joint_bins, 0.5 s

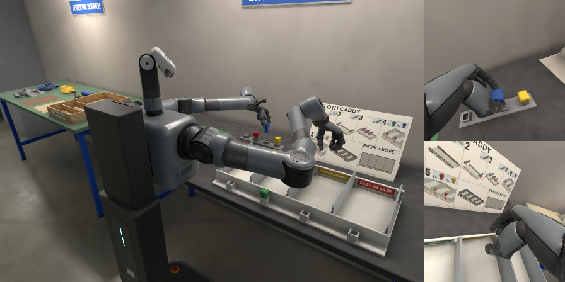R joints 16 84 -9 112 54 -84 67, 560 -474 188, 0 0 -100, 77 -63 0, 30, tips 17 23 124, 26 70 125, 6 70 125, -15 70 121. L joints 83 13 -67 45 60 -56 66, 777 -75 130, -2 -32 -95, -99 -11 6, 12, tips 17 -27 123, 25 -64 124, 6 -45 63, -14 -43 56. Torso joints 601. Base. Camera -557 -752 728, 70 57 -43, 61 -79 -4

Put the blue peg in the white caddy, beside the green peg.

128 128 128 128 128 128 128 81 128 128 128 128 128 128 128 128 128 128 128 128 105 177 143 230 128 111 117 0 128 128 128 128 128 128 128 128 128 128 128 128 128 128 128 128
